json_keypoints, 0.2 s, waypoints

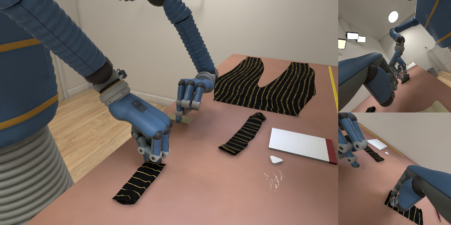R 615 127 39, 1 2 -100, 100 9 1, 0, tips 26 56 197, 32 90 202, 11 70 115, -18 65 103. L 609 339 72, 7 -74 -67, -6 67 -74, 0, tips 37 -71 129, 31 -81 200, 10 -70 120, -19 -65 107. Camera 952 -403 521, -42 78 -46, 88 47 0
{"right": {"points": [613.5, 124.7, 159.1, 604.8, 126.2, 39.0, 624.8, 128.0, 39.3], "thumb": [25.5, 56.3, 197.0], "index": [31.9, 89.8, 202.1], "middle": [10.8, 69.7, 115.3], "ring": [-18.3, 64.8, 102.7]}, "left": {"points": [600.7, 426.8, 153.3, 608.4, 345.3, 65.0, 609.7, 331.8, 79.8], "thumb": [37.5, -71.2, 128.7], "index": [31.0, -80.9, 199.7], "middle": [10.5, -70.0, 119.5], "ring": [-18.6, -64.5, 107.0]}}

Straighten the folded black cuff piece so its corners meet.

{"right": {"points": [613.5, 95.4, 160.5, 599.9, 110.3, 41.2, 630.8, 113.0, 42.0], "thumb": [25.5, 49.1, 196.9], "index": [28.8, 101.4, 200.0], "middle": [10.8, 69.9, 119.9], "ring": [-18.4, 64.9, 105.7]}, "left": {"points": [598.1, 355.4, 138.9, 605.5, 274.4, 50.1, 606.7, 260.8, 64.8], "thumb": [37.3, -71.1, 128.6], "index": [31.7, -77.3, 198.1], "middle": [10.5, -70.0, 119.4], "ring": [-17.9, -63.9, 106.6]}}
